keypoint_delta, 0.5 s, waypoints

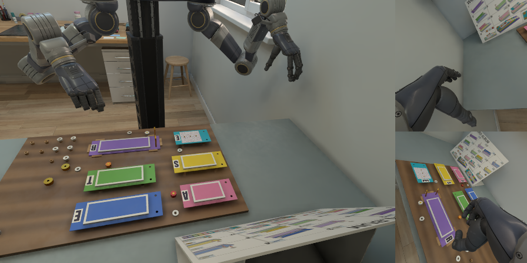R -286 353 530, 4 100 5, 77 0 -64, 18, tips 17 23 107, 17 69 108, 6 44 75, -10 40 67, -22 39 60. L 332 278 746, 3 100 -3, -56 4 83, 96, tips 15 12 123, 21 -106 124, 4 -106 125, -13 -107 122, -28 -104 102. Base. Camera 1311, 5 62 79, 100 -8 0

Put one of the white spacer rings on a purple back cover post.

R566604552499499504503499530t501502500i501497499m500500500r500500500l500500500 L500500500t500500500 B500500500
